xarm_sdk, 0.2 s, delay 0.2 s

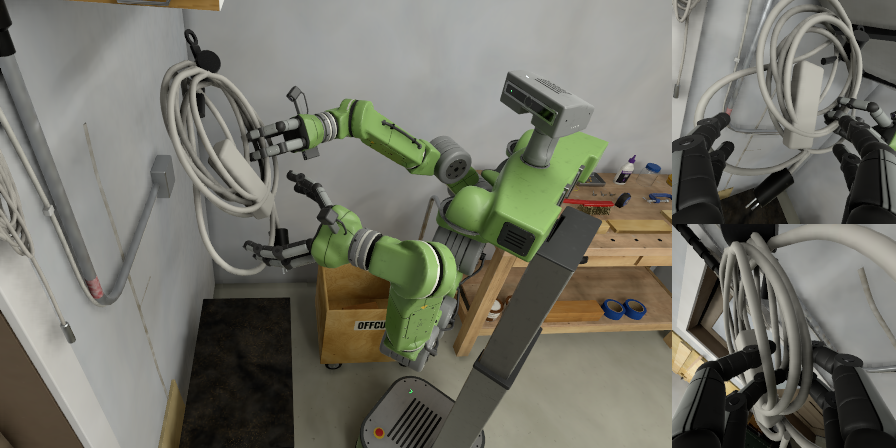R 417 542 1071, 24 97 0, 78 -19 -59, 11, tips 18 -15 142, 18 11 142, -18 8 143, -18 -5 142. L 265 624 1039, 98 14 -11, 17 -86 47, 120, tips 18 68 147, 18 -68 147, -18 -68 147, -18 68 147. Camera -133 1028 1499, 44 -63 -64, -77 -63 9
right.set_servo_cartesian([416.9, 541.9, 1071.1, -90.0, -53.5, -14.1])
right.set_gripper_position(71)
right.move_thumb(18.2, -15.4, 141.9)
right.move_index(18.4, 11.1, 141.7)
right.move_middle(-18.4, 7.7, 142.5)
right.move_ring(-18.4, -5.0, 141.7)
left.set_servo_cartesian([265.4, 624.2, 1038.7, 103.6, -60.9, 85.9])
left.set_gripper_position(808)
left.move_thumb(18.4, 68.4, 146.9)
left.move_index(18.4, -67.5, 146.7)
left.move_middle(-18.4, -67.5, 146.7)
left.move_ring(-18.4, 67.5, 146.8)

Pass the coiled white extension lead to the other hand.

right.set_servo_cartesian([416.8, 540.4, 1073.6, -87.9, -52.4, -15.7])
right.set_gripper_position(0)
right.move_thumb(18.9, 7.1, 128.4)
right.move_index(19.4, -16.0, 126.8)
right.move_middle(-17.4, -28.3, 118.5)
right.move_ring(-17.4, 15.7, 132.9)
left.set_servo_cartesian([265.5, 621.2, 1039.7, 103.5, -61.0, 86.0])
left.set_gripper_position(809)
left.move_index(18.4, -67.8, 146.7)
left.move_middle(-18.4, -67.8, 146.7)
left.move_ring(-18.4, 67.8, 146.7)
